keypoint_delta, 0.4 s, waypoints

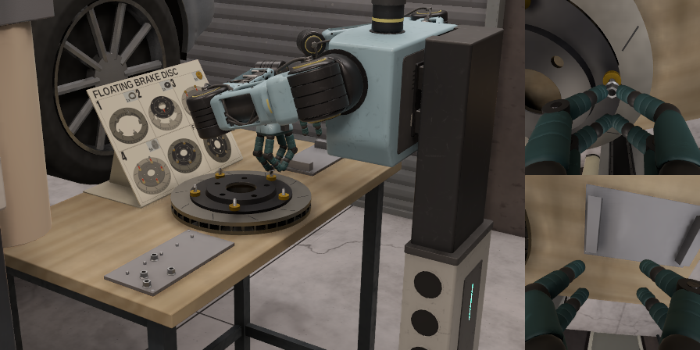R 144 578 1940, 9 99 -4, 40 0 92, 59, tips 19 -37 131, 19 38 131, -19 37 131, -19 -37 131. L 34 617 1745, 6 99 -8, 79 0 62, 6, tips 19 11 130, 19 -12 131, -19 -5 128, -19 5 128. Base. Camera 1546, 0 35 94, 100 0 0

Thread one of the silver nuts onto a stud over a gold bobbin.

R500500500502500504498500496t500500500i500500500m500500500r500500500 L500511500495500496505500504t500480490i500534478m500524484r500476484 B500500500
